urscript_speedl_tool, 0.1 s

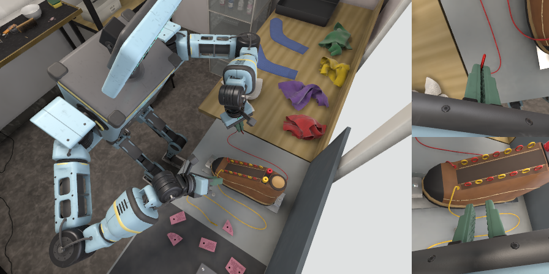R 9 736 237, 71 64 29, 69 -58 -42, 18. L 110 747 460, 23 97 -1, -88 20 -44, 3. Base. Camera 876, -4 87 49, 100 4 0

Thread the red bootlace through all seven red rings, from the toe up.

speedl(in_tool([0.000, 0.000, 0.000, 0.00, 0.00, 0.00]), a=5) # right
rq_move(214) # right
speedl(in_tool([0.062, 0.068, -0.012, 0.20, 0.16, 0.60]), a=5) # left
rq_move(255) # left
set_base([0.000, 0.000, 0.00])
